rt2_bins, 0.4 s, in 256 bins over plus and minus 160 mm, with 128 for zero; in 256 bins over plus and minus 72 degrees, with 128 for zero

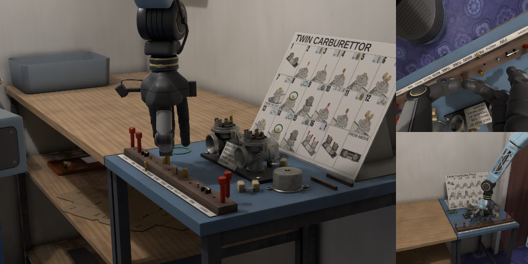R 599 153 855, 0 0 -100, 65 76 0, 0, tips 0 -12 158, 30 104 172, 0 8 161, -30 103 172. Base. Camera -172 -953 1232, 59 77 -24, 79 -62 -3

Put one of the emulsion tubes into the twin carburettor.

0 132 129 132 128 128 129 255 128 128 128 128 126 129 128 128 128 128 128 128 128 128 128
